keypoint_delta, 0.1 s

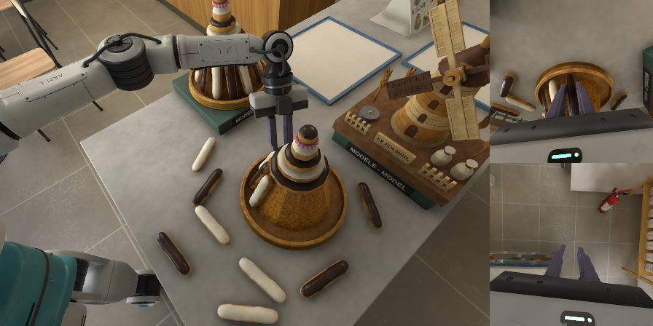R 9 293 -359, 14 97 -21, -84 0 -55, 32. L 70 547 372, 8 89 -45, 97 4 25, 24. Base. Camera 608, -4 84 53, 100 5 0

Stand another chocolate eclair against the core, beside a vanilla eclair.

R500500500 L499500501515501503486499495 B500500500
